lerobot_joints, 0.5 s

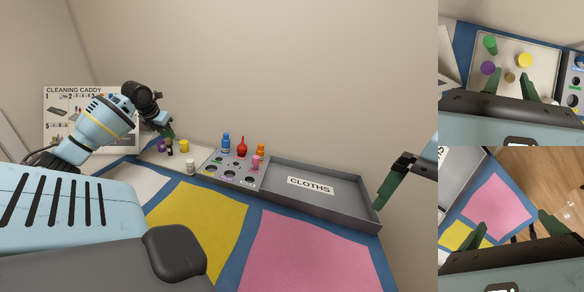R joints 149 7 -92 77 -65 97 -109, 498 19 203, 0 0 -100, 0 -100 0, 110. L joints -7 70 70 98 69 -93 15, 374 707 104, 42 23 -88, 49 -87 0, 41. Torso joints 332. Base. Head 55 30. Camera 190 74 407, 50 71 -50, 82 -57 0
{"right_j1.pos": 148.7, "right_j2.pos": 6.6, "right_j3.pos": -92.0, "right_j4.pos": 77.0, "right_j5.pos": -64.5, "right_j6.pos": 96.8, "right_j7.pos": -108.5, "right_grip.pos": 100, "left_j1.pos": -6.7, "left_j2.pos": 69.9, "left_j3.pos": 69.6, "left_j4.pos": 98.4, "left_j5.pos": 68.9, "left_j6.pos": -92.5, "left_j7.pos": 14.9, "left_grip.pos": 37, "t1.pos": 331.5, "forward.pos": 0.0, "left.pos": 0.0, "turn_left.pos": 0.0, "pan.pos": 55.1, "tilt.pos": 29.9}

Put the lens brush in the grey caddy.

{"right_j1.pos": 148.7, "right_j2.pos": 6.5, "right_j3.pos": -92.0, "right_j4.pos": 77.0, "right_j5.pos": -64.5, "right_j6.pos": 96.8, "right_j7.pos": -108.5, "right_grip.pos": 100, "left_j1.pos": -6.8, "left_j2.pos": 69.0, "left_j3.pos": 68.4, "left_j4.pos": 98.8, "left_j5.pos": 68.5, "left_j6.pos": -91.1, "left_j7.pos": 15.0, "left_grip.pos": 37, "t1.pos": 331.5, "forward.pos": 0.0, "left.pos": 0.0, "turn_left.pos": 0.0, "pan.pos": 55.0, "tilt.pos": 29.9}
